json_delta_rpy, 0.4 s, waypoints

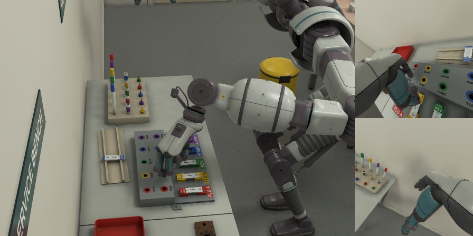R 659 -160 283, 0 0 -100, 100 0 0, 119, tips 21 -14 152, 30 130 154, 6 130 155. L 670 630 60, 0 -1 -100, -67 -74 1, 17, tips 24 -32 133, 26 -84 135, 9 -54 93. Camera 792 1739 1014, -10 -82 -57, -99 11 1

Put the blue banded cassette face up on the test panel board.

{"right": {"position": {"x": 0.1, "y": 0.1, "z": -0.1}, "thumb": {"thumb_x": -0.1, "thumb_y": 0.0, "thumb_z": 0.0}}, "left": {"position": {"x": 40.6, "y": -30.4, "z": -0.2}, "rotation": {"roll": 0.5, "pitch": -0.4, "yaw": -34.5}, "thumb": {"thumb_x": 0.1, "thumb_y": -0.1, "thumb_z": 0.0}, "index": {"index_x": 0.1, "index_y": -0.9, "index_z": -0.3}, "middle": {"middle_x": 0.0, "middle_y": 0.0, "middle_z": 0.1}}}
